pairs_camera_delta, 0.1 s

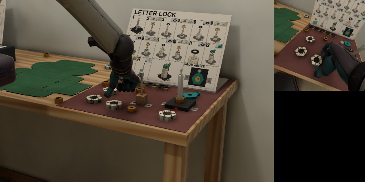R -74 11 1261, -34 82 47, 47 -28 83, 35, tips 15 13 110, 15 81 111, 6 44 74, -10 40 66, -21 39 59. Base. Camera 465, 1 -95 -32

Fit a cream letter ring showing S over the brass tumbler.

position x=-2 y=+10 z=+4 rotation rx=-0.1 ry=+0.0 rz=+0.0 grip=-1 thumb thumb_x=+0 thumb_y=+0 thumb_z=+0 index index_x=+0 index_y=+0 index_z=+0 middle middle_x=+0 middle_y=+0 middle_z=+0 ring ring_x=+0 ring_y=+0 ring_z=+0 little little_x=+0 little_y=+0 little_z=+0 | base forward=+0 left=+0 turn_left=+0.0
